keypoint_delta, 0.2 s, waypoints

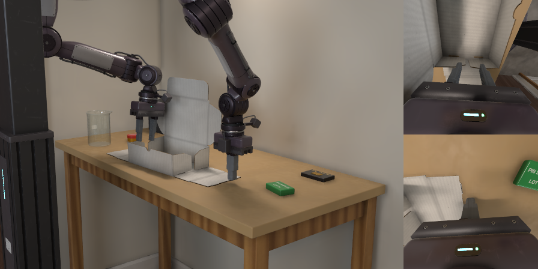R 90 426 1428, 0 100 0, 68 0 -73, 0. L -188 376 1702, -9 99 -8, -72 -12 -68, 42. Base. Camera 450, 0 21 98, 100 0 0

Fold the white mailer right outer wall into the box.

R501501503501500499501500499 L501511502496499495502501501 B500500500
